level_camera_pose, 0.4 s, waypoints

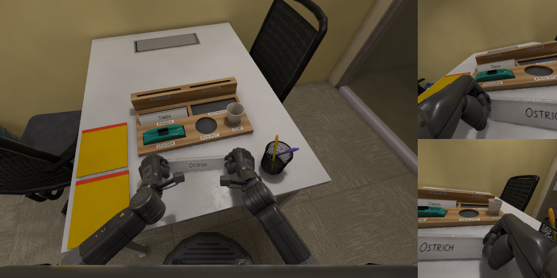R 65 631 346, -44 78 44, 28 -35 89, 0, tips 21 44 80, 18 45 124, 6 43 75, -10 40 67, -22 38 60. L -153 630 327, 24 83 50, 54 32 -78, 0, tips 21 -44 80, 17 -47 124, 6 -44 74, -10 -40 66, -22 -38 59. Base. Head 0 54. Camera 657, 0 82 57, 100 0 0
R516658337456578544528465589000t500500500i500500500m500500500r500500500l500500500 L462657332524583550554532422000t500500500i500500500m500500500r500500500l500500500 B500500500 E500500

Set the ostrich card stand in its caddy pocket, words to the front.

R517650339t500501500i499503501 L462650334523583550554532422000i500499501m500501500
